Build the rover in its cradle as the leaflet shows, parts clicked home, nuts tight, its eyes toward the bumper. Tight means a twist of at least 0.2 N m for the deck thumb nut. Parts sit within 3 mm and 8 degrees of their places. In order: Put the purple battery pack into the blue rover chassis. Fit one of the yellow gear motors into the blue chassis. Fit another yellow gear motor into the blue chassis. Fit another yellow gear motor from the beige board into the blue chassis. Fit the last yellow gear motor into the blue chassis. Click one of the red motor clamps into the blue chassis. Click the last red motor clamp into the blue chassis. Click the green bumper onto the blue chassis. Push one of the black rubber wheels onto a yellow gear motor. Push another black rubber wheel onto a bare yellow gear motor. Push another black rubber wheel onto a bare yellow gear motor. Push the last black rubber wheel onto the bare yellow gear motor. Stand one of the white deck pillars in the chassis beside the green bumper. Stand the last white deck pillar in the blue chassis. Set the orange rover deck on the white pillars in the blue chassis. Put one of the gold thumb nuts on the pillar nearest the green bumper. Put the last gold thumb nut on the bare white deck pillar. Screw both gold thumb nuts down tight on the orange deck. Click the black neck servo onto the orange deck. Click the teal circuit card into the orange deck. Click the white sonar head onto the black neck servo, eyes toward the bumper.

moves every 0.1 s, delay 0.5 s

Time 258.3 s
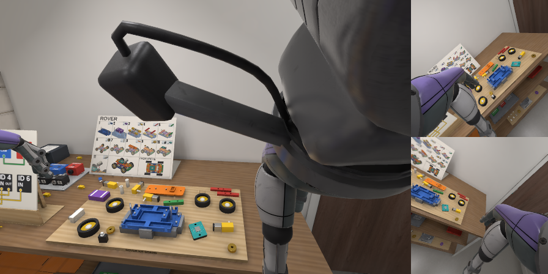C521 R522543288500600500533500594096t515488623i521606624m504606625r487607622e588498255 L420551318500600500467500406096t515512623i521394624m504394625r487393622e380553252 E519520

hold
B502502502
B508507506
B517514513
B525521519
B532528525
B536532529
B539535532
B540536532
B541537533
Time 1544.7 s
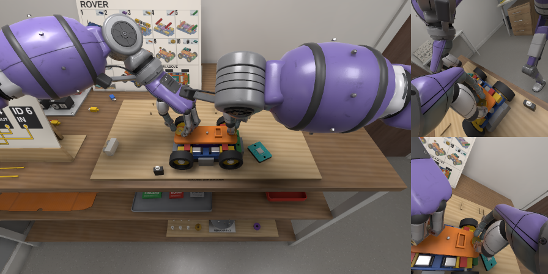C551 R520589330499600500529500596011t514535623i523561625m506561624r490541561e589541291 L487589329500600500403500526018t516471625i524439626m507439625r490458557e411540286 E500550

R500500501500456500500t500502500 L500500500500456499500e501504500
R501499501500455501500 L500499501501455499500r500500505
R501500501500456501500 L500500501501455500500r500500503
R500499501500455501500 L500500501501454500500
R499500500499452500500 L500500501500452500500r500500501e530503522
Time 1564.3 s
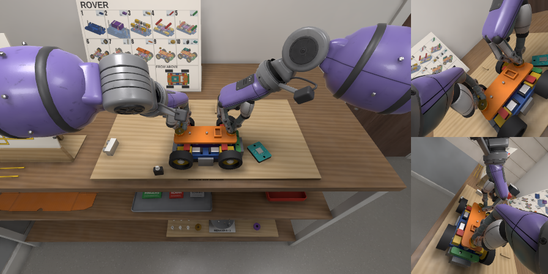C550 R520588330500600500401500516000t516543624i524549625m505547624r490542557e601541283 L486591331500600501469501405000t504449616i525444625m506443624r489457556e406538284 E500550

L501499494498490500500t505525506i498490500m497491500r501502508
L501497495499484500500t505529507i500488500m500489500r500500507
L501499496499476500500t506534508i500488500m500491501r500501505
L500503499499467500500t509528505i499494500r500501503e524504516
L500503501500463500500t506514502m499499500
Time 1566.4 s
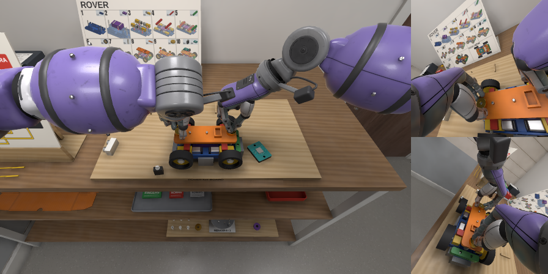C550 R520588330500600500401500516000t516543624i524549625m505547624r490542557e601541283 L487591330500600499541500409022t515473625i524435626m506437626r490460566e422542293 E500550

Lt503472490i497513495m499514494
Lt502475491m499513495r500500497
Li498514495m500512495r500500497
hold
Lr500500497
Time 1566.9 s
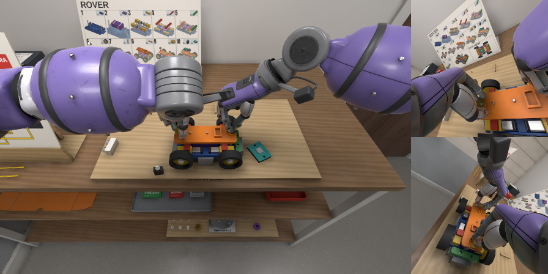C550 R520588330500600500401500516000t516543624i524549625m505547624r490542557e601541283 L487591330500600500541500409017t515471624i524440626m506439625r490460565e422542293 E500550

hold
L499501502500501500500t502471488i497516494m500514493r500499497
L500501502500505500500t503467486i496517493m500516492
L500501502500509500500t503466485i496518493r500499498e492495497
L500501502500512499500
L500501501500513499500t501465485r499499499
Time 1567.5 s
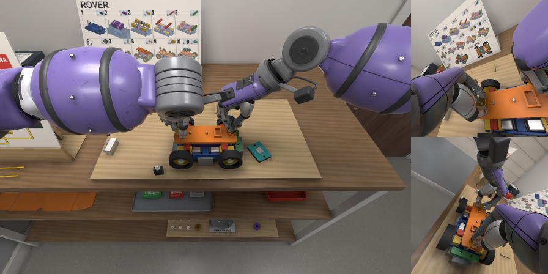C550 R520588330500600500401500516000t516543624i524549625m505547624r490542557e601541283 L487591330500600500541500409016t516471624i525440626m506440625r490460560e422542293 E500550

L500501501500512500500
L501501501499512500500
L501501501499511500500r500499499
L500501501500510500500t498466484i496518492
L499501501500508500500
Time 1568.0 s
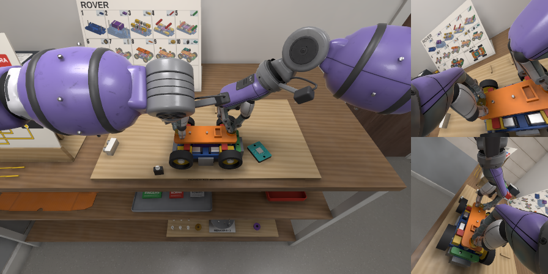C550 R520588330500600500401500516000t516543624i524549625m505547624r490542557e601541283 L486591330500600500526500404016t518471624i525440626m507440625r490458557e418541292 E500550

L499501501500505500500t497466485i496517493
L499501502500504500500
L499501502500504500500t495467485
L499501501499503499500
L499501501499503499500
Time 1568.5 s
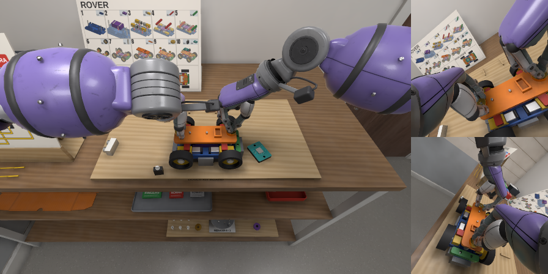C550 R520588330500600500401500516000t516543624i524549625m505547624r490542557e601541283 L487591330500600500509500400014t520470624i524441625m507440625r490457556e414540289 E500550

L499501501500506500500
L500501501500509500500e495494497
L499501502500508500500t493467485i496516493
L499501502500505500500
L499501501500504500500
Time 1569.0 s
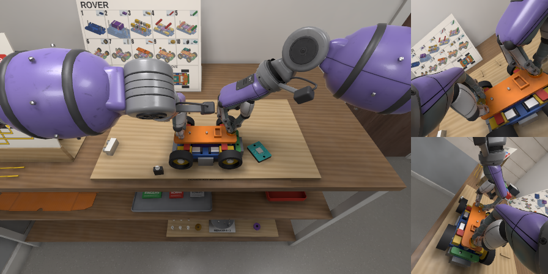C550 R520588330500600500401500516000t516543624i524549625m505547624r490542557e601541283 L487591330501600500503500400014t520470624i525441626m507440625r490457556e413540288 E500550

L500501502499504500500
L500501502499504500500
L500501502500504500500
L500501501500506500500
L500501502500508500500
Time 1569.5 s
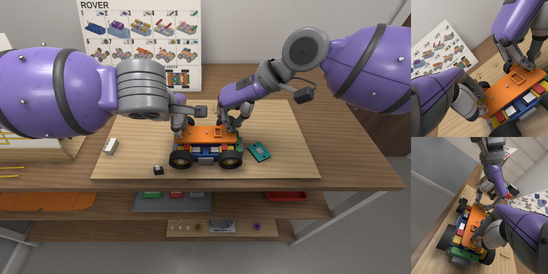C550 R520588330500600500401500516000t516543624i524549625m505547624r490542557e601541284 L486591330500600500492500400015t516470624i524440626m507440625r490457556e410539287 E500550

L500501502499508500500
L500501501499506499500t496467485m499514493
L501501501500504499500
L501501501500504500500
L501501501500504500500
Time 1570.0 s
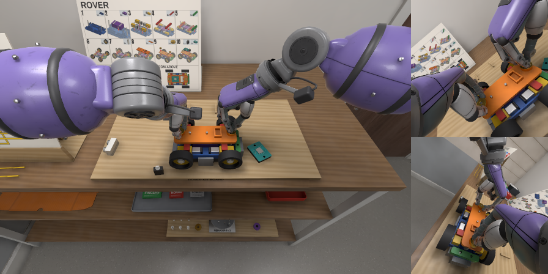C550 R520588330500600500401500516000t516543624i524549625m505547624r490542557e601541283 L486591330500600500485500401015t516470624i524440626m507441625r490457556e409539286 E500550

L500501501500500500500
hold
hold
hold
hold
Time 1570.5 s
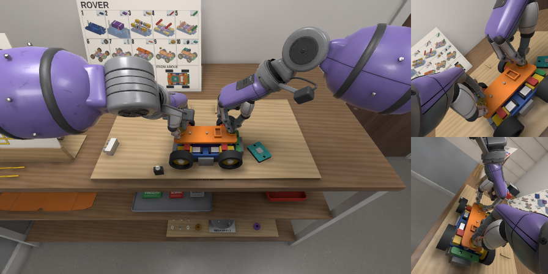C550 R520588330500600500401500516000t516543624i524549625m505547624r490542557e601541283 L486591330500600500477500403015t517470624i524439626m507441625r490457556e407539285 E500550

hold
L501501502499505500500
L501501502499509500500t494467486i497519493m499513494
L501501501499510500500
L501501501500510500500
L501501501500507500500
hold
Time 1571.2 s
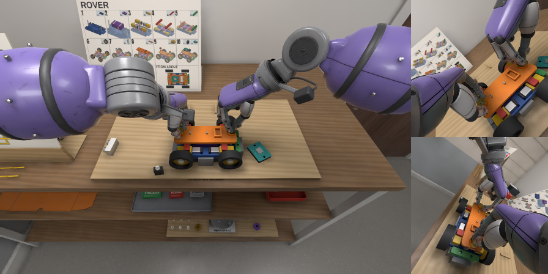C550 R520588330500600500401500516000t516543624i524549625m505547624r490542557e601541283 L486591330500600500476500403015t517470624i524439626m507441625r490457556e407539285 E500550

Lt511476490i494522491m499513494
Lt513487495i495518493m498515493
L500500500500500500500i495518493
L500501500t513486494i494519493m497516492
Lt512485493i494519492m497518491
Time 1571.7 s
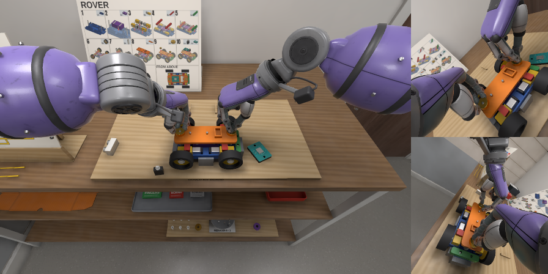C550 R520588330500600500401500516000t516543624i524549625m505547624r490542557e601541283 L486591330500600500465500406000t505449616i525443625m507445624r490457556e406538283 E500550

Lt511485493i494519492
Lt511484493m495520490
hold
Lt511483492m496521489
L498502496499499500500t510487492i493515493m496518490r500500501
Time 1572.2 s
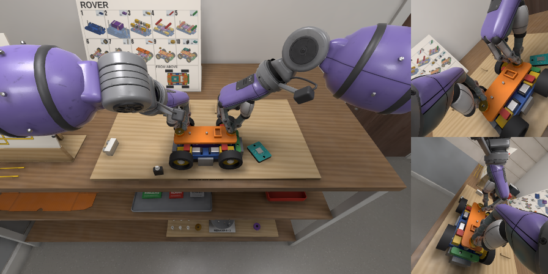C550 R520588330500600500401500516000t516543624i524549625m505547624r490542557e601541283 L487591331500600501465501406000t507448617i524447626m509444626r490457556e406538283 E500550

L498502495498497500500t509502499i495506497m498507495r500501504
L499501495498493500500t506520504i497491500m498492499r500501505
L499499495498487500500t504528505i496488499m497486500r501503507
L500498496499479500500t505532507i498486499r500502507
L500501498499469500500t507532507i499488500r500501505
L499503500499461500500t506524505i499494501m499498500e528504518
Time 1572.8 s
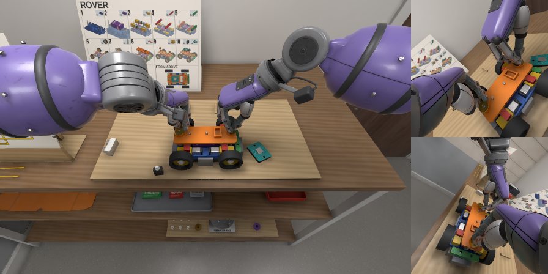C550 R520588330500600500401500516000t516543624i524549625m505547624r490542557e601541283 L486591331500600501468501405000t508448617i528448626m510444627r490457557e406538284 E500550

L499501502500458501500t503505501m499500499
R499513499 L499500501501466501500t499494500i500501500m500501499
L499501501500481501500t498490499m500501499
Lt498493500m500501499
hold
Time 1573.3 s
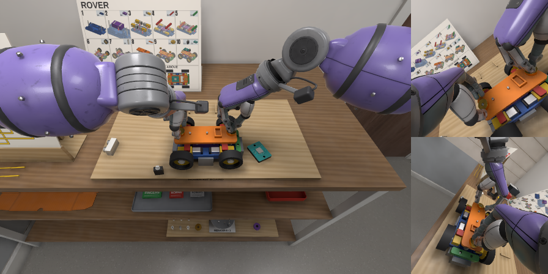C550 R520588330500600500401500516000t516543624i524549625m505547624r490542557e601541283 L486590330501600499510499401038t516483624i524431625m507430627r490460566e414540289 E500550

hold
hold
L500504501t500499500
L501506500501499500500i500502500m500502500
L501505500t500496500i500504500m500504500
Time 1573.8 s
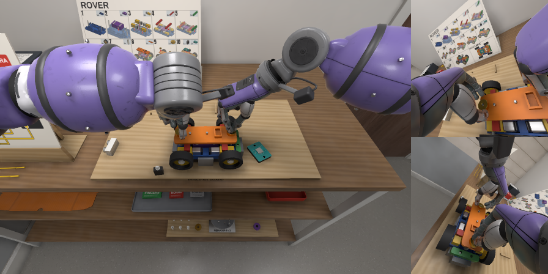C550 R520589330500600500401500516000t516543624i524549625m505547624r490542557e601541283 L486590330500600499541499409029t515475624i524432625m506432625r490460566e422542293 E500550

Li500504500m500504500
Lt500496500i500505500m500504500
Lt500501500i500505500m500504500
Li500505500m500504500
Li500505500m500502500
Lt501492499i499503499m500503499
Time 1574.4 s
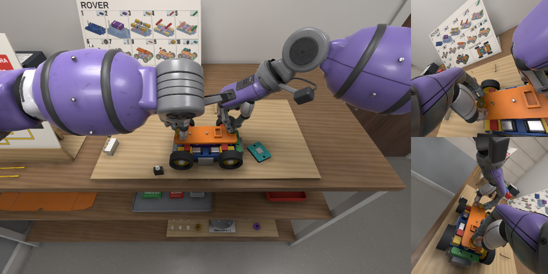C550 R520589330500600500401500516000t516543624i524549625m505547624r490542557e601541283 L487591329500600500542500409023t515473624i524435625m506435625r490460566e423543293 E500550

Lt502478494i498508496m500508496r500500498
Lt503469488i498513494m499513493r500500497
Lt502476492i498511496m499511495
Li498512496m499511495r500500497
L499501502t502475491i497514495m500512495r500500497
Lt502474490
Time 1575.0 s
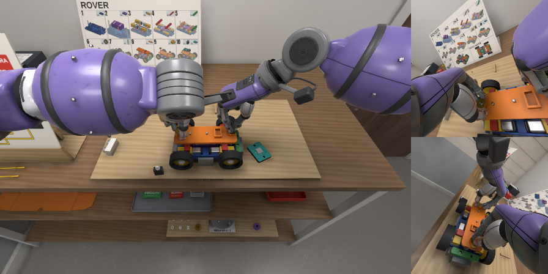C550 R520589330500600500401500516000t516543624i524549625m505547624r490542557e601541283 L487591329500600500542500409018t515472624i523440625m506438625r490460566e423543293 E500550

Lt502473490r500499497
L499501501500501500500m500512495
L499501501500505500500t502472489i498515494m500513494r500499497
L499501502500509500500t502471488r500499497
L500501502499512500500t502469487i498516493m499514493
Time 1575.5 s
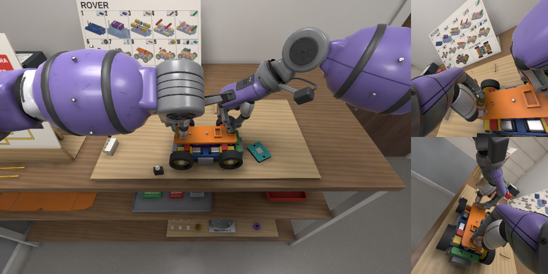C550 R520589330500600500401500516000t516543624i524549625m505547624r490542557e601541283 L487591329500600500542500409016t516471624i523440625m506439624r490460561e423543293 E500550

L500501502500512500500t501467486i497517493m499515493r500499499e489494496
L500501502500512500500r500499499
L500501501500512500500m500513494
L500501501500509499500
L500501501500506499500t498467485
